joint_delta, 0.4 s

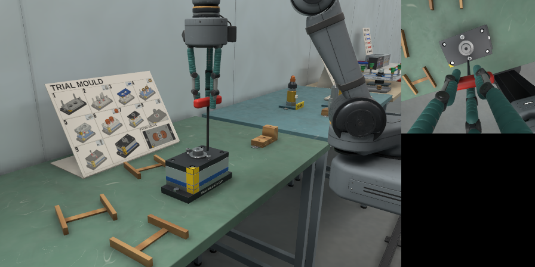R joints -68 44 17 69 -39 115 142, 436 288 243, 1 -1 -100, 41 -91 1, 29. Torso joints 696. Base. Camera -65 922 411, 60 -74 -30, -77 -63 -1

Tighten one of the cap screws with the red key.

R574398471542514481058491 B500500500
